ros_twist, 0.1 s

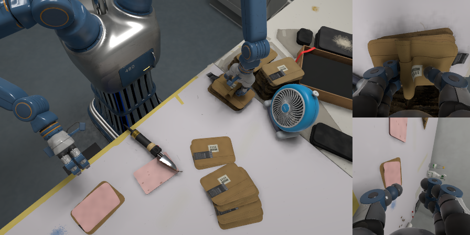R 402 -409 903, 88 -1 -47, 47 -1 88, 30, tips 0 -27 116, 15 25 117, -16 26 117. L 526 248 826, 0 0 -100, -100 -2 0, 33, tips 0 33 116, 15 -23 119, -15 -23 119. Camera 705 -346 1626, -27 34 -90, 69 72 6

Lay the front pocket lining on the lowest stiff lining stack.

right_twist: {linear: {x: 0.000, y: 0.000, z: 0.000}, angular: {x: 0.00, y: 0.00, z: 0.00}}
right_gripper: {position: 0.031}
right_thumb: {thumb_x: 0.000, thumb_y: 0.000, thumb_z: 0.000}
right_index: {index_x: 0.000, index_y: 0.000, index_z: 0.000}
right_middle: {middle_x: 0.000, middle_y: 0.000, middle_z: 0.000}
left_twist: {linear: {x: 0.000, y: 0.000, z: 0.000}, angular: {x: 0.00, y: 0.00, z: 0.00}}
left_gripper: {position: 0.048}
left_thumb: {thumb_x: 0.000, thumb_y: 0.000, thumb_z: 0.000}
left_index: {index_x: 0.000, index_y: -0.012, index_z: -0.003}
left_middle: {middle_x: 0.000, middle_y: 0.000, middle_z: 0.000}
